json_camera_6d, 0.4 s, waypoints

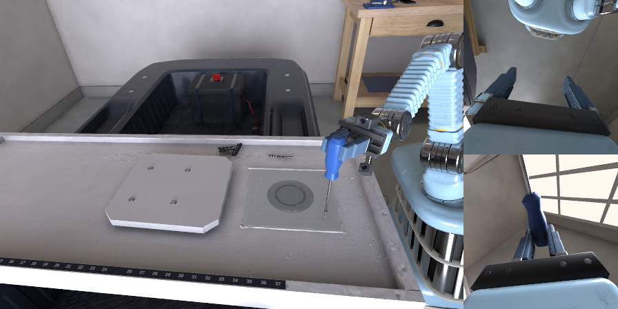R 197 -12 558, -76 26 -59, 64 41 -65, 28. L 819 -76 585, 7 80 59, 99 2 -14, 94. Camera 1298, -7 -81 -59
{"right": {"position": [0.197, -0.012, 0.558], "rotation": [-0.070, 0.872, 0.484, 0.641, 0.412, -0.648], "gripper": 0.028}, "left": {"position": [0.819, -0.076, 0.585], "rotation": [0.127, -0.593, 0.795, 0.990, 0.022, -0.142], "gripper": 0.094}}

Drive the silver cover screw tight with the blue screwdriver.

{"right": {"position": [0.196, -0.010, 0.559], "rotation": [-0.020, 0.888, 0.459, 0.870, 0.241, -0.429], "gripper": 0.000}, "left": {"position": [0.819, -0.076, 0.585], "rotation": [0.127, -0.592, 0.796, 0.990, 0.022, -0.142], "gripper": 0.094}}
